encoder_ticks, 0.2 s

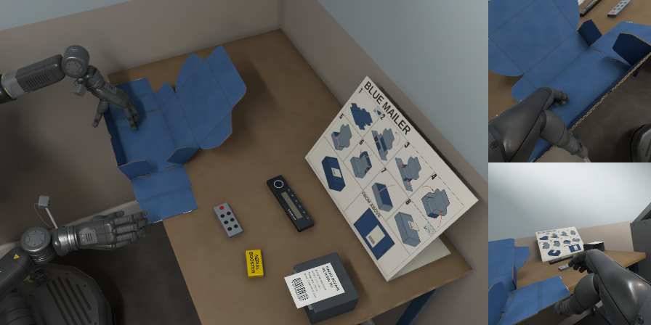R joints -23 12 -14 115 -82 -37 137, 403 -236 916, 88 17 -44, 39 -78 49, 78, tips 15 0 125, 21 93 126, 4 93 125, -12 94 122, -28 95 107. L joints 39 14 -30 78 40 -81 1, 523 98 890, -26 -6 -97, -85 49 20, 96, tips 16 9 124, 21 -104 125, 6 -100 126, -12 -104 121, -28 -103 103. Torso joints 386. Base. Camera 243 -923 1941, 38 50 -78, 80 -60 0
1782,2184,1886,3351,1121,1622,3605,78,15,0,125,21,93,126,4,93,125,-12,94,122,-28,95,107,2488,2208,1710,2935,2498,1126,2060,96,16,9,124,21,-104,125,6,-100,126,-12,-104,121,-28,-103,103,386,0,0,2048

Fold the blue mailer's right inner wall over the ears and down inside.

1785,2184,1886,3350,1124,1623,3601,78,15,1,125,21,93,126,4,93,125,-12,95,122,-28,96,108,2495,2198,1700,2891,2500,1117,2052,79,16,-8,127,21,-96,127,4,-99,126,-12,-98,121,-28,-99,106,385,0,0,2048
